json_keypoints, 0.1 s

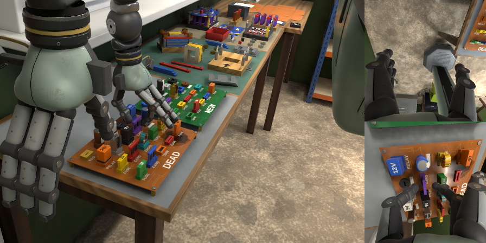R 514 -119 40, -14 0 -99, -99 3 14, 27, tips 0 -23 144, 23 96 135, 0 22 147, -23 102 129. L 399 270 216, 0 0 -100, 0 -100 0, 126, tips 0 76 145, 23 -74 147, 0 -74 147, -23 -74 147. Base. Camera 179 535 471, 27 -82 -51, -93 -36 8
{"right": {"points": [530.8, -119.4, 158.5, 537.6, -119.6, 36.4, 490.7, -118.4, 43.0], "thumb": [0.0, -23.0, 144.4], "index": [23.0, 96.1, 134.7], "middle": [0.0, 22.1, 146.5], "ring": [-23.0, 102.2, 129.0]}, "left": {"points": [399.3, 269.9, 335.7, 399.0, 196.8, 215.8, 398.9, 342.9, 215.7], "thumb": [0.0, 75.7, 144.9], "index": [23.0, -74.0, 146.6], "middle": [0.0, -74.0, 146.6], "ring": [-23.0, -74.0, 146.6]}, "base": [0.0, 0.0, 0.000]}

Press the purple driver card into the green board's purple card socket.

{"right": {"points": [530.7, -120.4, 157.7, 537.6, -120.6, 35.5, 490.3, -119.4, 42.2], "thumb": [0.0, -23.5, 144.5], "index": [23.0, 100.3, 130.3], "middle": [0.0, 21.5, 146.6], "ring": [-23.0, 101.9, 129.4]}, "left": {"points": [399.3, 269.8, 335.7, 399.1, 196.8, 215.7, 399.0, 342.9, 215.7]}}
